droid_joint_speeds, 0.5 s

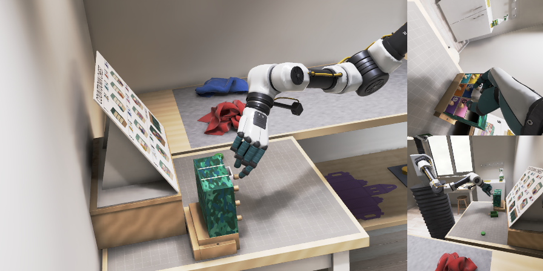R joints 18 40 91 56 -62 -69, 559 -444 148, 47 -32 -82, 55 83 -1, 22, tips 15 21 124, 16 72 125, 6 43 74, -10 40 66, -21 39 60. Torso joints 399. Base. Camera 1393 461 772, -58 -71 -40, -74 66 -11

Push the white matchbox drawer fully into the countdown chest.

[0.10, -0.04, -0.12, -0.01, -0.03, -0.08, 0.77, 0.000, 0.000, 0.000, 0.000, 0.000, 0.000, 0.000, 0.000, 0.000, 0.000, 0.000, 0.000, 0.000, 0.000, 0.000, 0.000, 0.000, 0.000, 0.000]
